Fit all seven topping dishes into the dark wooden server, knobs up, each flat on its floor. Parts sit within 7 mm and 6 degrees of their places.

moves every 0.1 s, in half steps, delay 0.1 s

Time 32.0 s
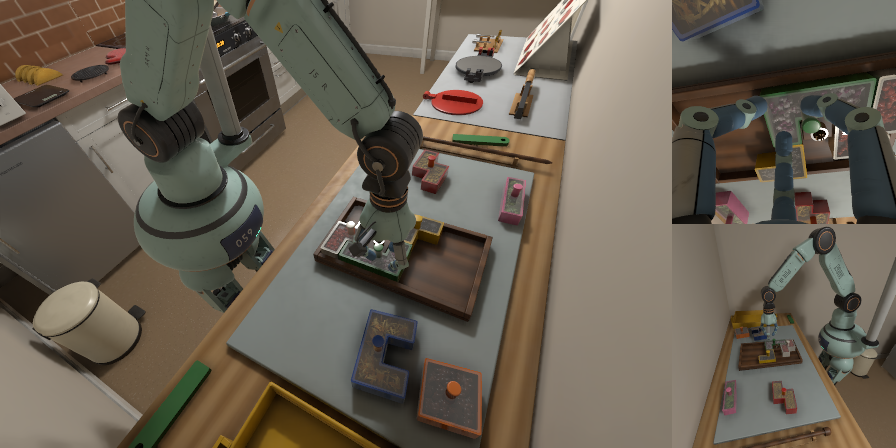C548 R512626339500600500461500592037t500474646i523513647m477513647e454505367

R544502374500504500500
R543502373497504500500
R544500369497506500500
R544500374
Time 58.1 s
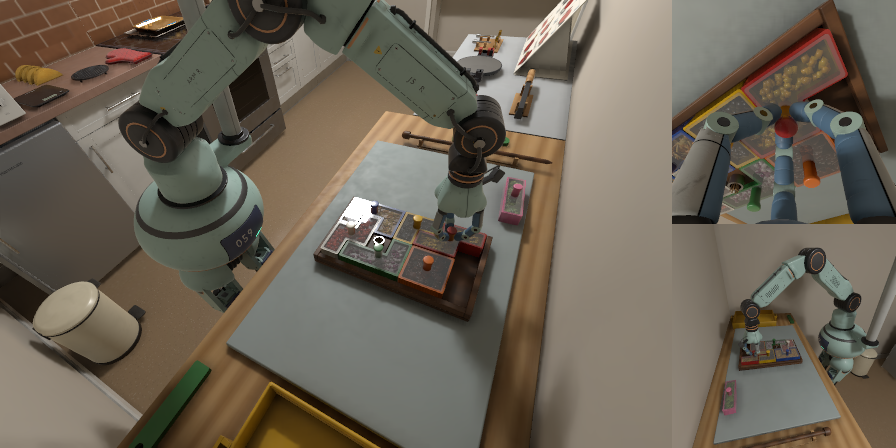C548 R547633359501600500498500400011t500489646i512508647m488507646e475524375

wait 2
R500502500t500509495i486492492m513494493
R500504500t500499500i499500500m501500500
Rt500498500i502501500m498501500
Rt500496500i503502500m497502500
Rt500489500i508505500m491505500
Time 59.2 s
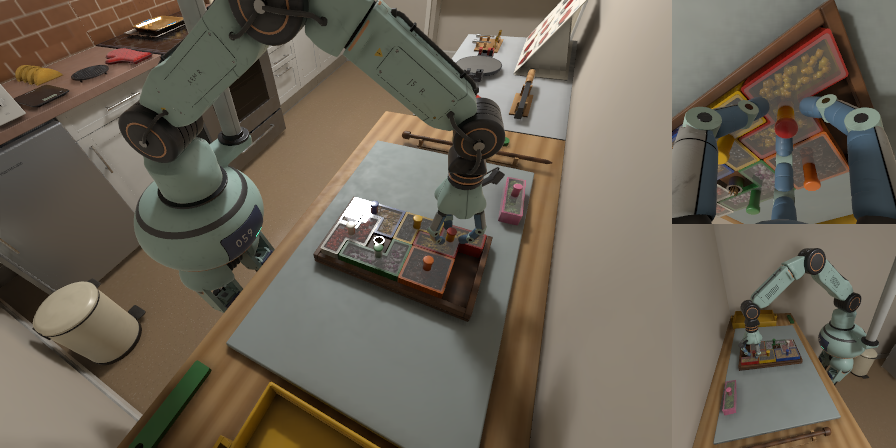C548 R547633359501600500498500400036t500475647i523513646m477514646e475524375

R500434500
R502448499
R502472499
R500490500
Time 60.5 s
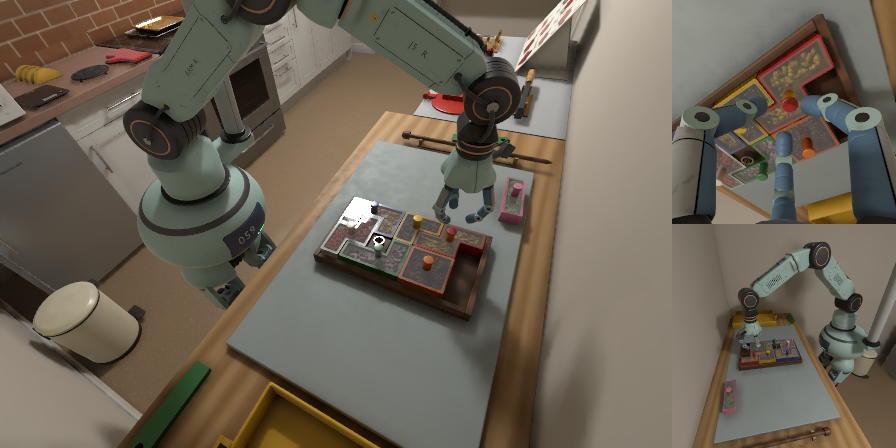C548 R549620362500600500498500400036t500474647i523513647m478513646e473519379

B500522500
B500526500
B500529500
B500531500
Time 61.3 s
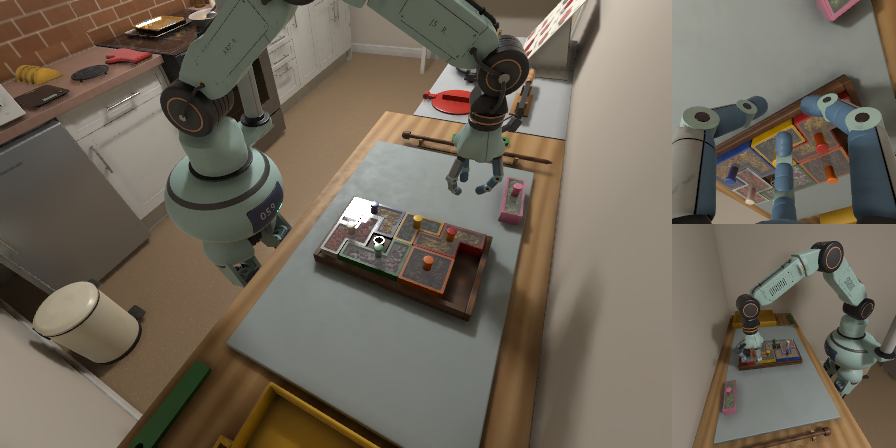C548 R560620384500600500498500400036t500474647i523513647m478513646e484519401

B500538500
B500537500
B500538500
B500537500
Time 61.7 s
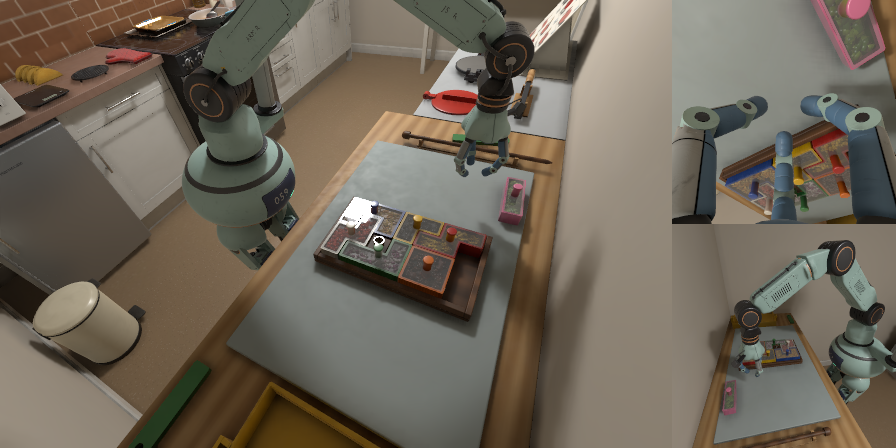C548 R568620399500600500498500400036t500474647i523513647m478513646e492519416

B500537500
B500536500
B500534500
B500532501
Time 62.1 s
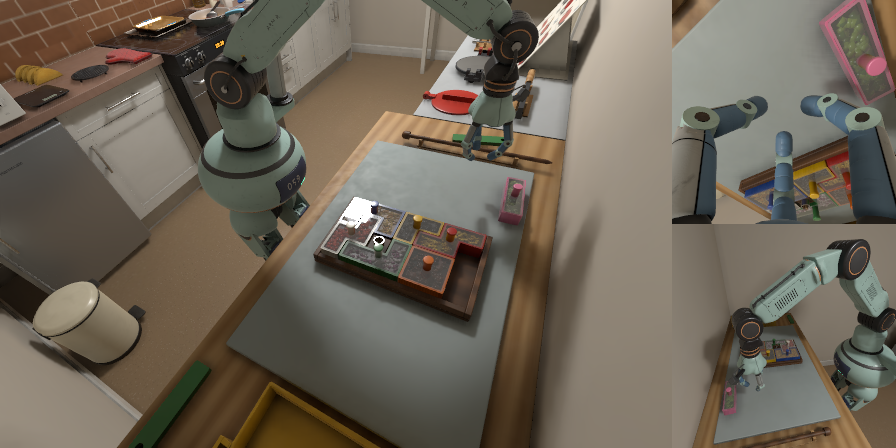C548 R575620413500600500498500400036t500474647i523513647m478513646e499519430

B500531501
B500528500
B500525499
B500521500
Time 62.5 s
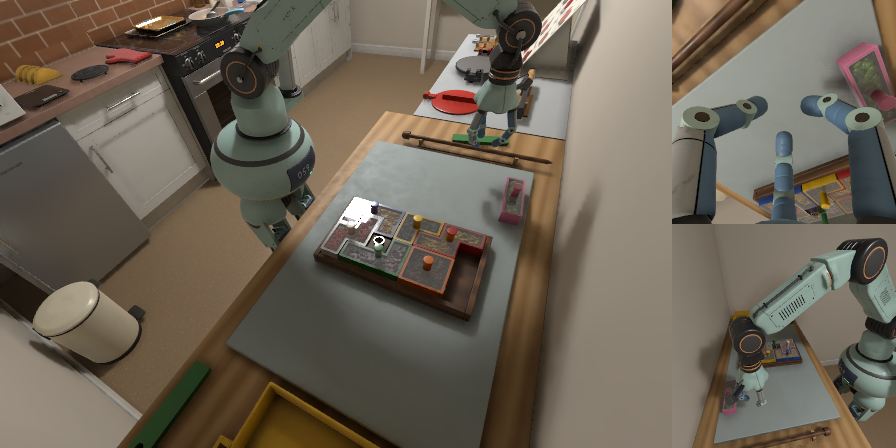C548 R582620426500600500498500400036t500474647i523513647m478513646e505519442

B500519500
B500515500
B500512500
B500508500
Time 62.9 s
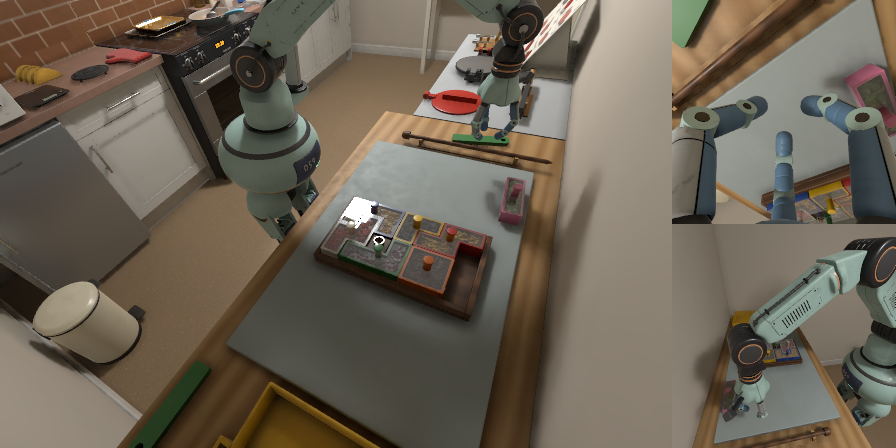C548 R586620433500600500498500400036t500474647i523513647m478513646e509519450

B500504500
hold
hold
hold
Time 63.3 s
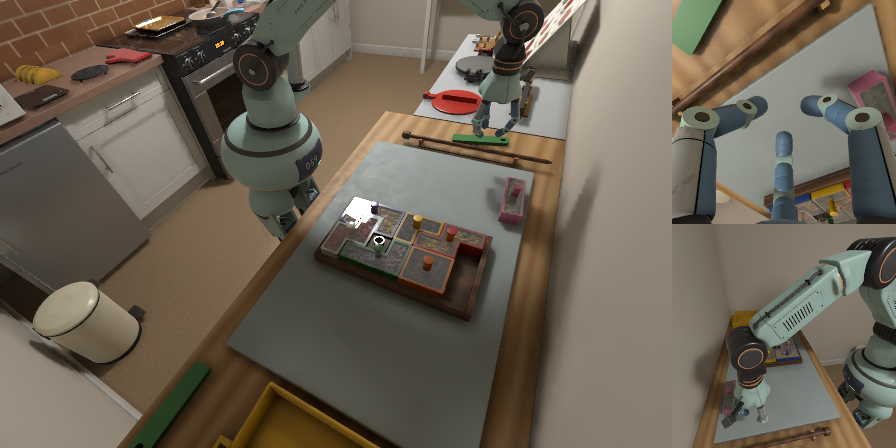C548 R587620435500600500498500400036t500474647i523513647m478513646e510519452

hold
R503502488
R507506469500502500500
R510512441500504500500
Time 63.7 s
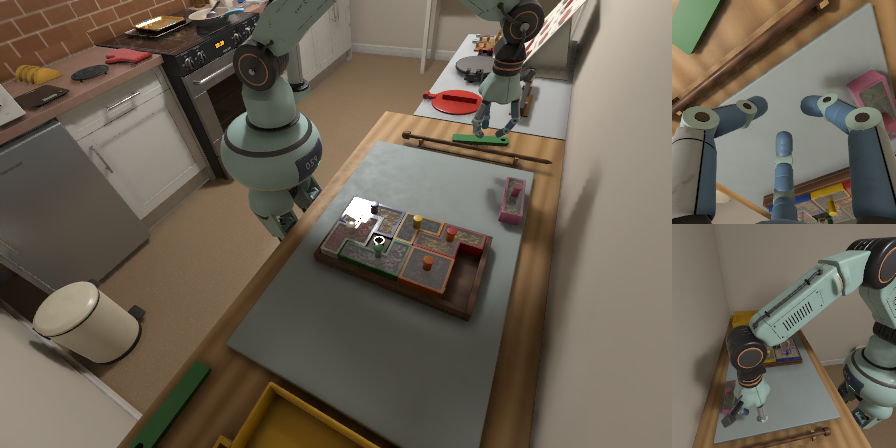C548 R587620434500600500498500400036t500474647i523513647m478513646e511519451

R515518415500506500500
R520522390500508500500
R525524376500510500500
R523522383500510500500
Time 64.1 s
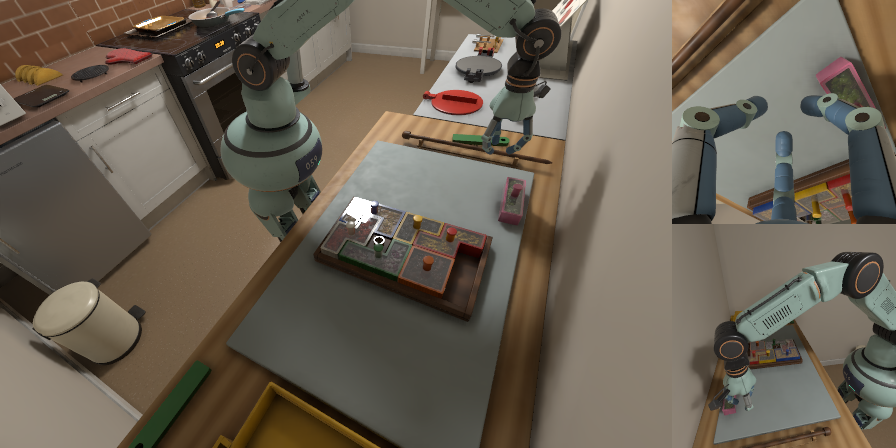C548 R590623416500600500494500400036t500474647i523513647m478513646e514528443

R518518402499508498500
R513514432
R508508461497502500500
R503502485
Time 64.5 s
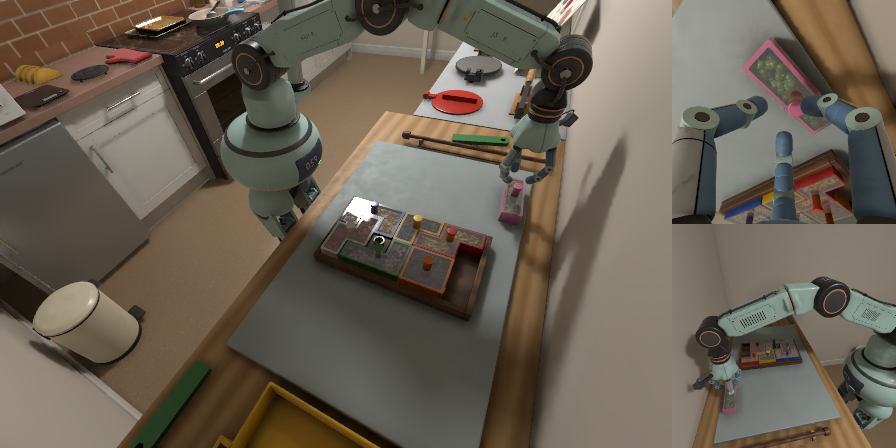C548 R594627395500600500488500401036t500474647i523513647m478513646e518544431

R501500494500502500500
hold
R500502500500500500500
hold
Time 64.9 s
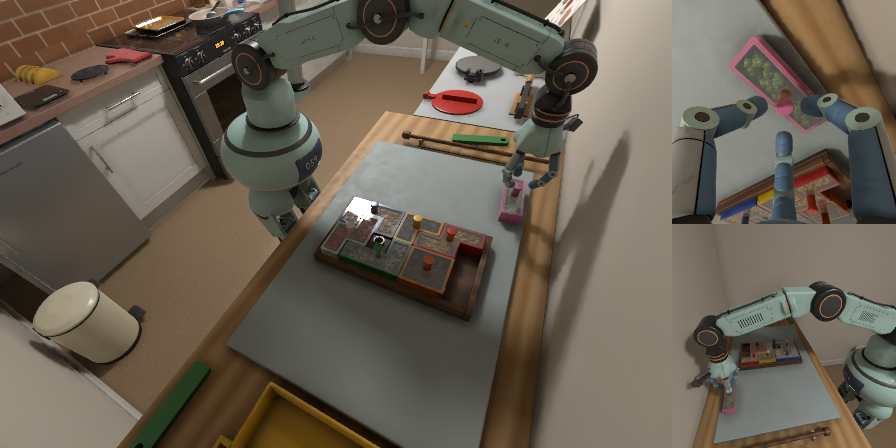C548 R594627393500600500487500401036t500474647i523513647m478513646e518546430

hold
R501500502
hold
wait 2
R501514502t500505500i495497500m503498500
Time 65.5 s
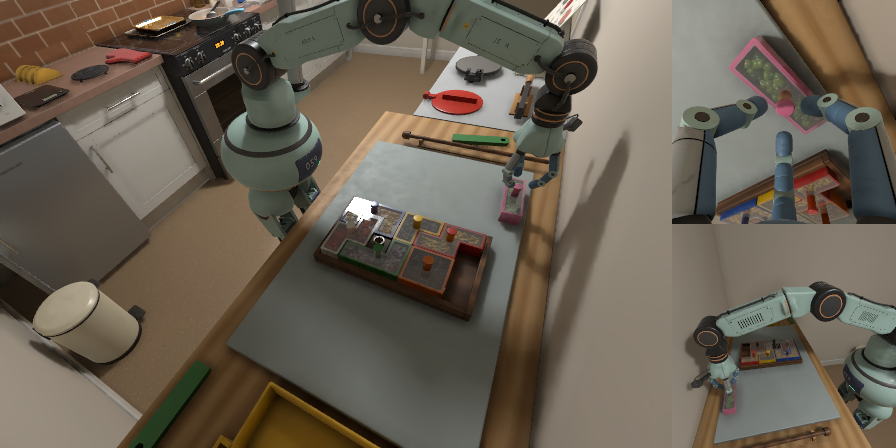C548 R594628393500600500487500401036t500474647i523513647m478513646e518546430

R501530502
R501534502t500505500i495497500m504498500
R500528500t500505500i495497500m504498500
R500518500t500505500i495497500m504498500
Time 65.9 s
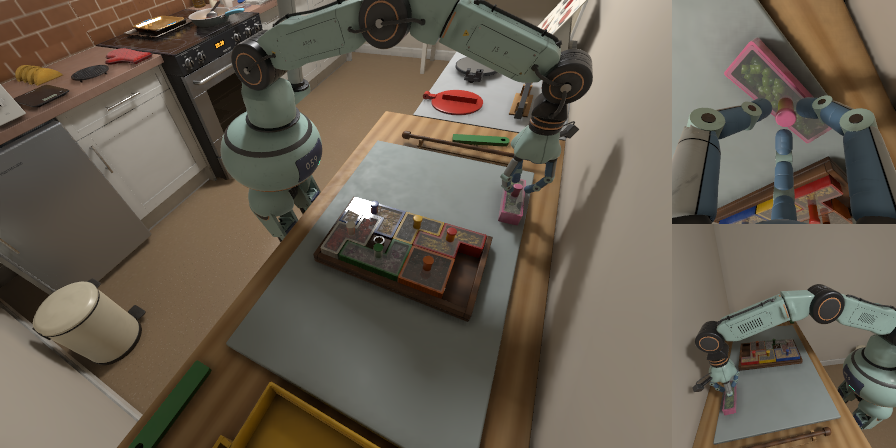C548 R595633393500600500487500401027t500479647i518511647m480511646e519548430

R500512500t500505500i495497500m504498500
Rt500505500i495497500m504498500
Rt500505500i495497499m504498500
Rt500505500i500500499m504498500
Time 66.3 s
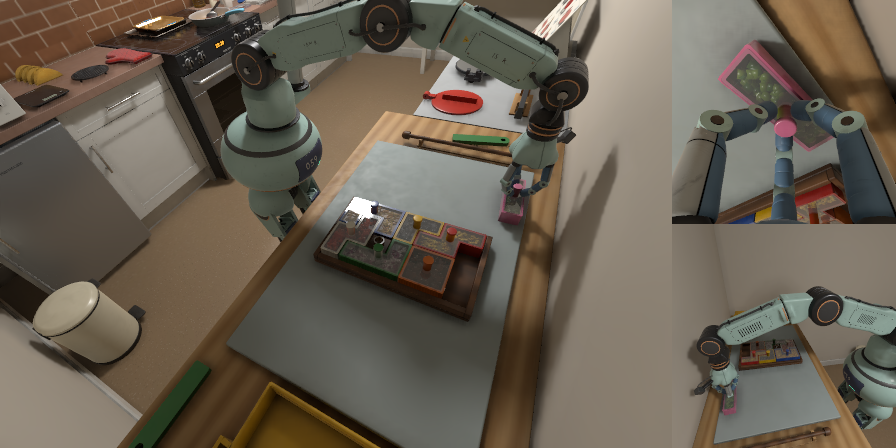C548 R595635393500600500487500401016t500485647i514508647m485509646e520550430

Rt500503498i494497497m504498498
Rt500510494i485491491m513492492
Rt500513492i480488488m517489489
Ri481490489m516490490
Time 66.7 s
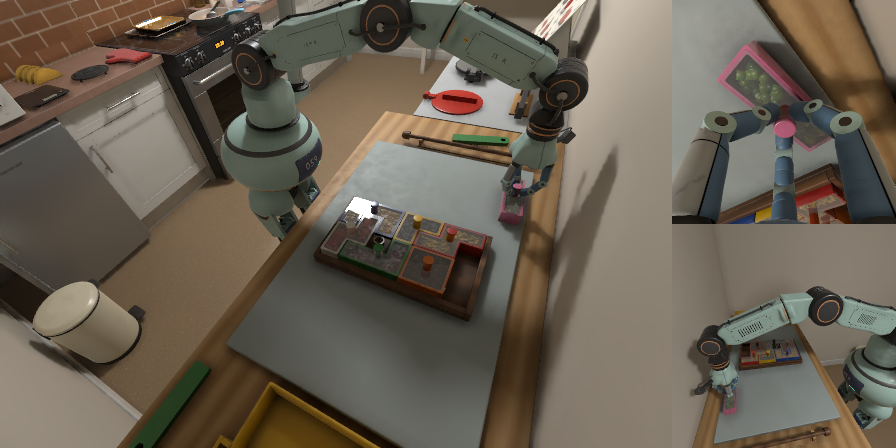C548 R595635393500600500487500401012t500488646i512506646m487508646e520550430

hold
Ri483491490
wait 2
R499498498
hold
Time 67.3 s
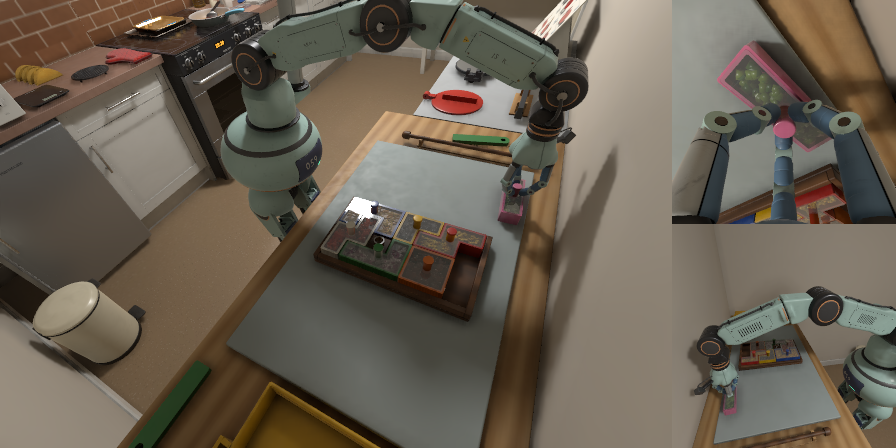C548 R595635393500600500487500401011t500488646i511506646m486508646e520550430

hold
R500498500
hold
R500492500
R500482500m517492490
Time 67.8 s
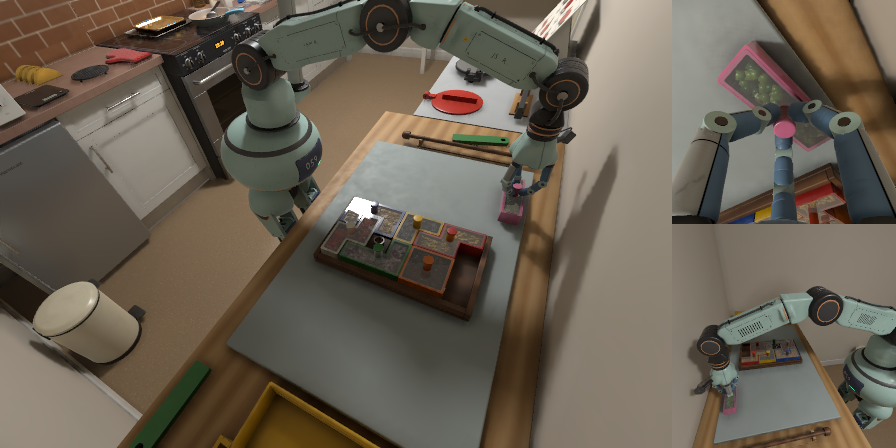C548 R595635393500600500487500401011t500488646i511506646m486508646e519550430

R496464495
R489446486
R474444467t500514492i480489487m519490488
R455460446500502500500t500516491i478488485m521488486
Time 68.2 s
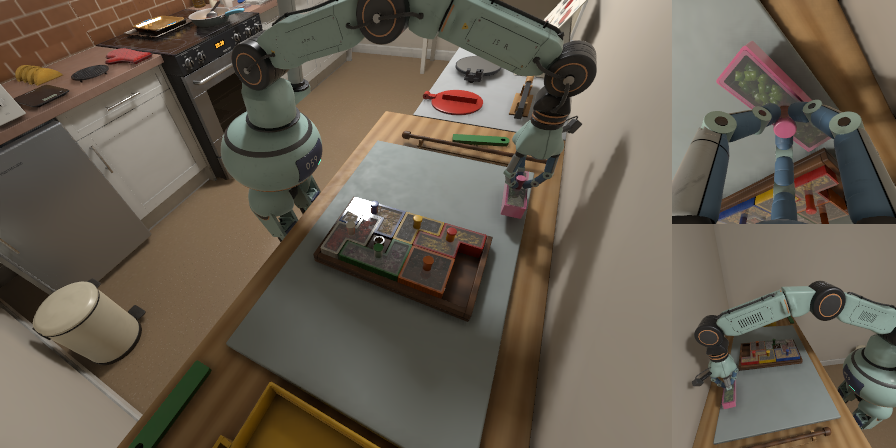C548 R593626391500600500487500401011t500488646i512506646m487508646e518546430

R439478426t500517490i476487483m523487484
R426490408500504500500
R417498400i476487484
R413498395500504500500
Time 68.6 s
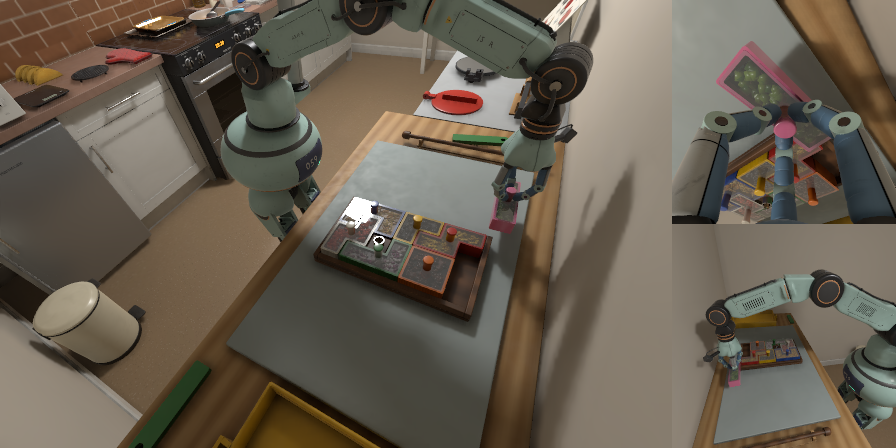C548 R579622373500600500485500401011t500488646i511506646m487508646e511539423

R416498396
R417498397498504501500
R423500405
R434500419500502500500
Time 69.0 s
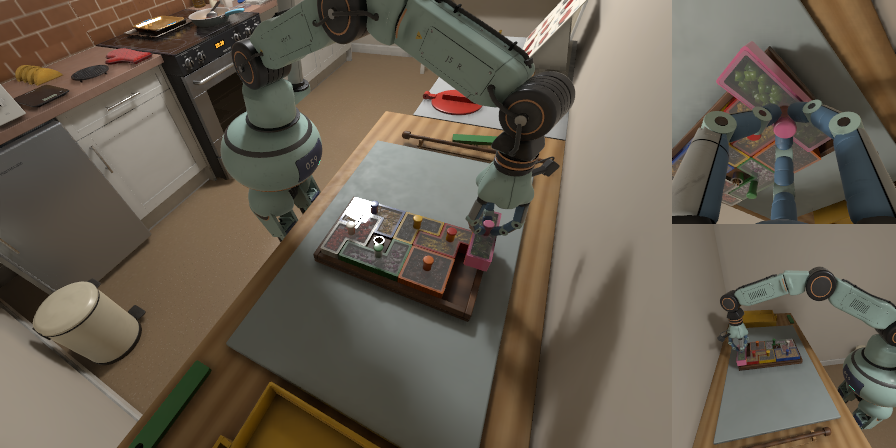C548 R560622350500600500482500402011t500488646i511506646m487508646e501538411

R452498441
R468498462
R484498480498502501500
hold
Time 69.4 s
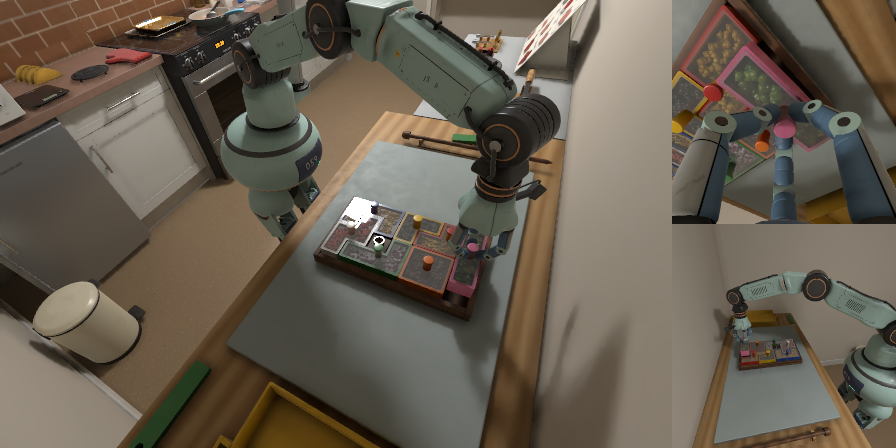C548 R551622339500600500482500402011t500488646i511506646m487508646e496542404

R499500498
hold
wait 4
R500500500499502498500
R500504500
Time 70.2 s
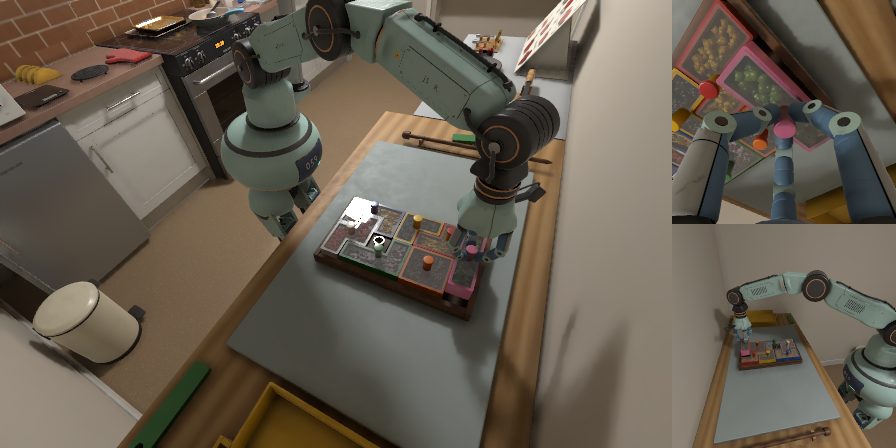C548 R550622338500600500481500402011t500488646i511506646m487508646e496542404

R500508500
R500510500
R500510500
R500508500
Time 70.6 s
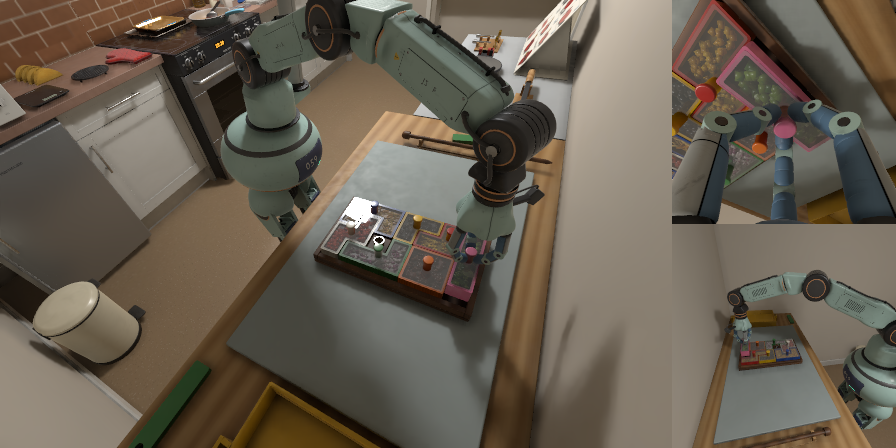C548 R550624338501600499480499402011t500488646i511506646m487508646e496542404

R498508501
R500510500
R500510500
R500510500
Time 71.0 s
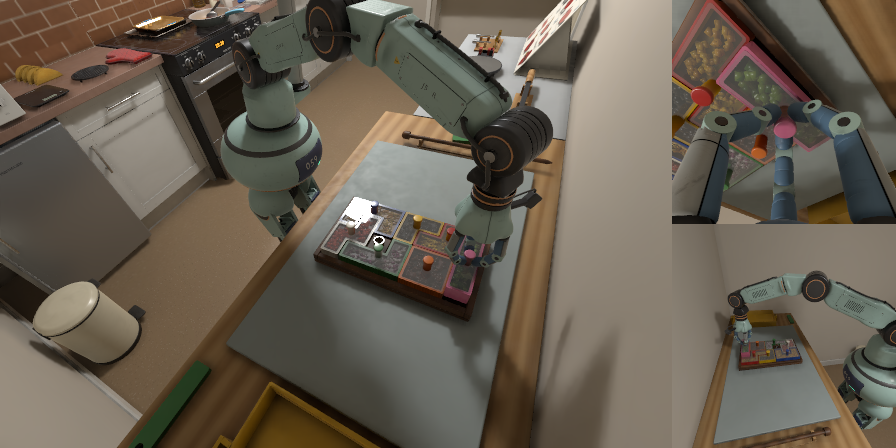C548 R550626338501600499480499402011t500488646i511506646m487508646e496543403

R500508500
R500508500
R500508500
R500508500
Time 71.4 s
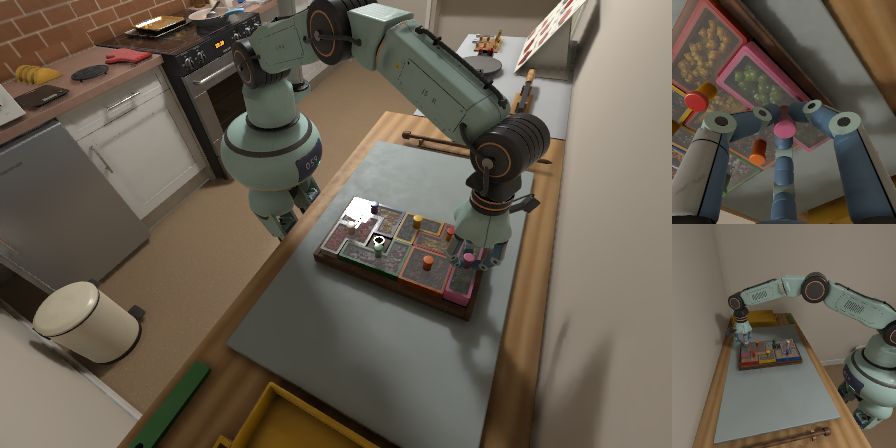C548 R550629338501600499480499402011t500488646i511506646m487508646e496544403

R500508500
R500510500
R500510500
R500510500i476488484m524488484
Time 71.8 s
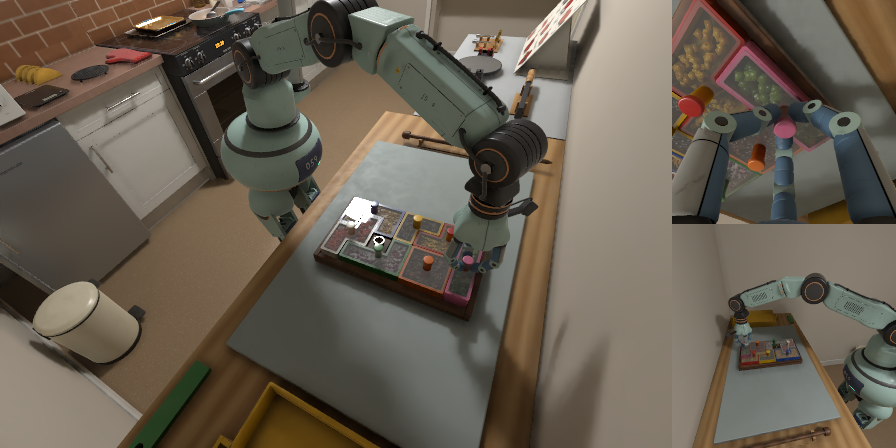C548 R550631338501600499480499402011t500488646i511506646m487508646e496545403

R500508500
R498504501
hold
hold
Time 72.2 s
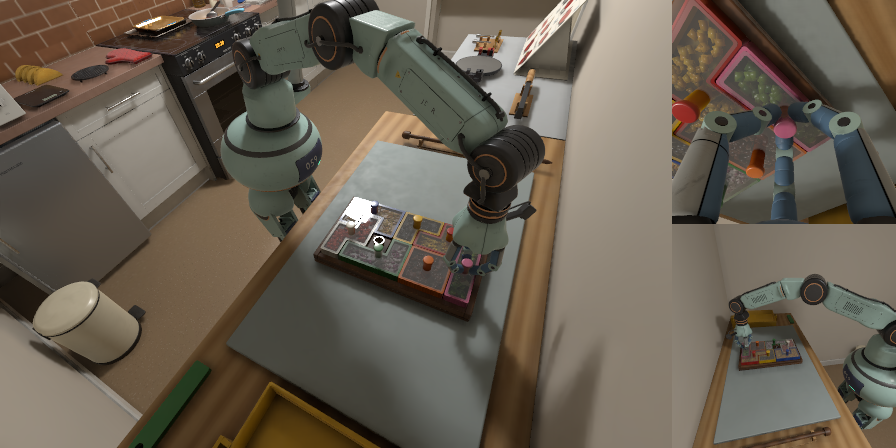C548 R550633338501600499480499402011t500488646i511506646m487508646e497546403

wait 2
R500502500t500513494i481491489m518490489
R500504500t500504498i493497497m507496497
Rt500499500i501500500m499501500
Rt500497500i503502500m498502500
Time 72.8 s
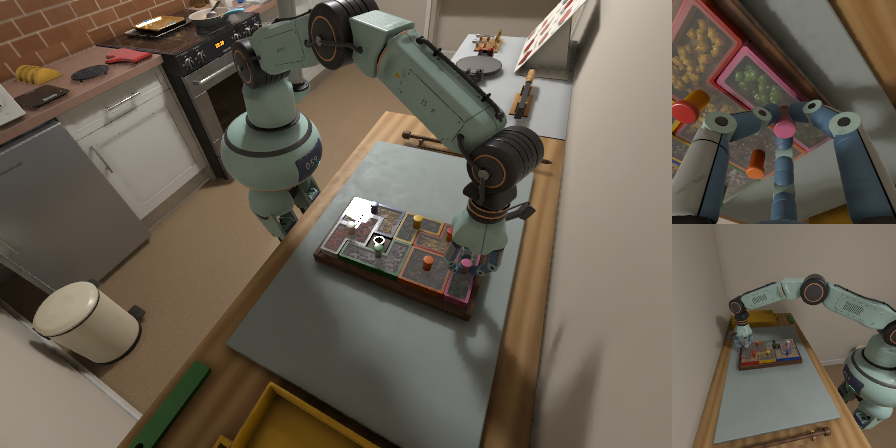C548 R550633338501600499480499402011t500488646i512506647m487508646e497546403

Rt500495500i504502500m496503500
R500500500t500482500i516509499m485509500
R500486500t500477500i520512500m480511500
R498466501t500482500i516509500m486507500
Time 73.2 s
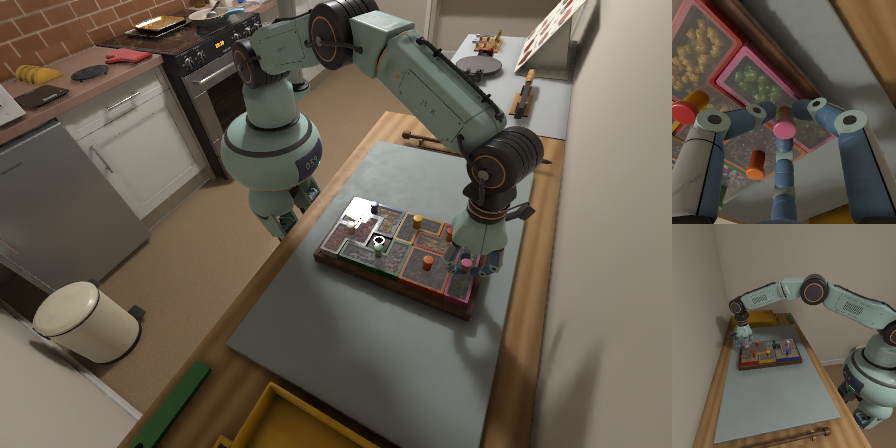C548 R550633338501600499480499402026t500480646i517510647m481512646e497546403

R489438506i508505500
R476414511
R454400523
R435398533501500502500
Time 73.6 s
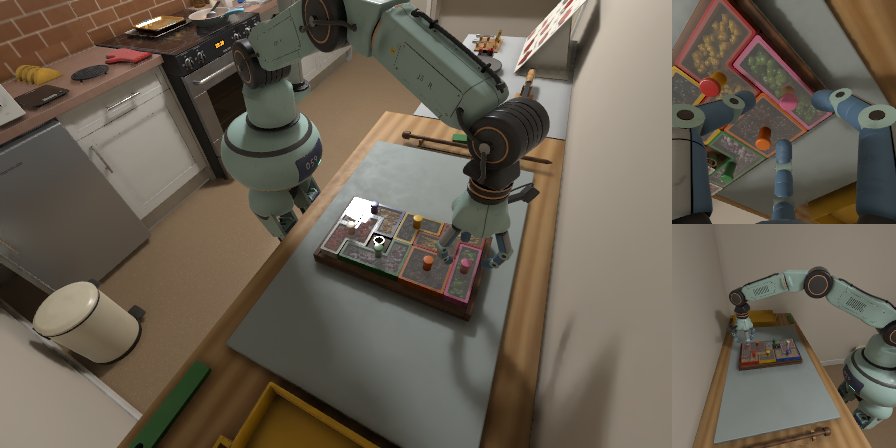C548 R548621339501600499480499402059t500462646i533519647m467519646e494537405

R425414541
R428436538
R445462528
R465486517
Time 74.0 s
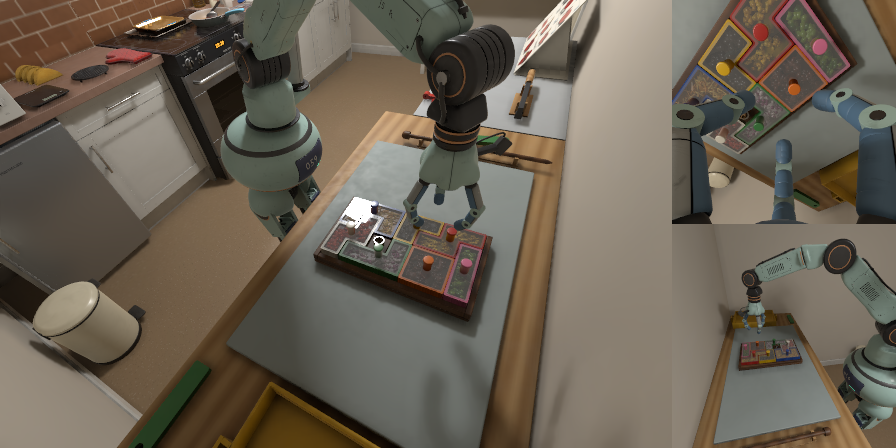C548 R533602347501600499480499402060t500462646i533519646m467519646e483515415

R485498507
R497500502
hold
hold
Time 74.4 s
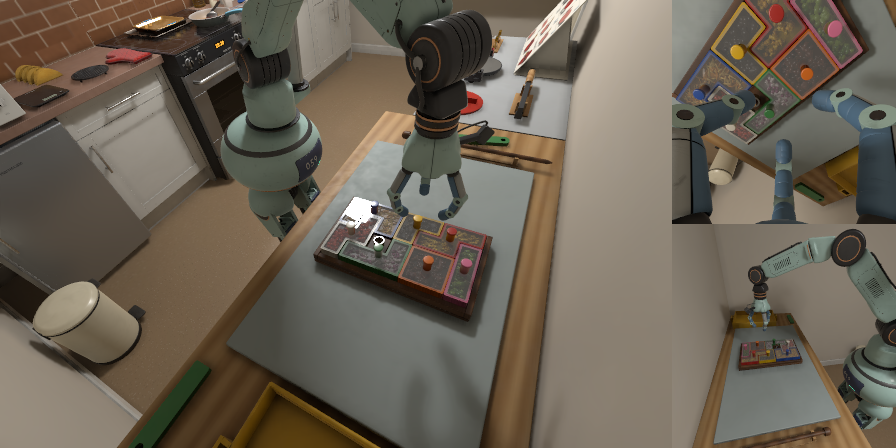C548 R528600349500600499480499402060t500462646i533519646m467519646e480511417

hold
hold
hold
hold
